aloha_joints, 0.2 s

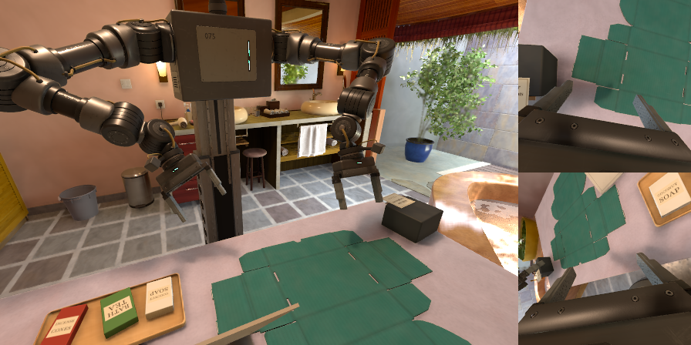R joints 66 57 -109 127 -13 -46 -39, 459 -222 152, 56 34 -76, -19 -84 -52, 110. L joints 83 26 -118 93 -40 -32 -40, 616 181 125, 49 -9 -87, -17 -98 0, 110. Torso joints 870. Base. Camera 983 -332 455, -82 43 -39, 47 88 -1
[1.453, 0.457, -2.061, 1.620, -0.700, -0.552, -0.707, 1.00, 1.153, 0.992, -1.908, 2.214, -0.219, -0.795, -0.684, 1.00, 0.870, 0.000, 0.000, 0.000]

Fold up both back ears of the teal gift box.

[1.454, 0.458, -2.061, 1.622, -0.701, -0.552, -0.705, 1.00, 1.209, 0.948, -1.990, 2.214, -0.183, -0.837, -0.800, 1.00, 0.870, 0.000, 0.000, 0.000]
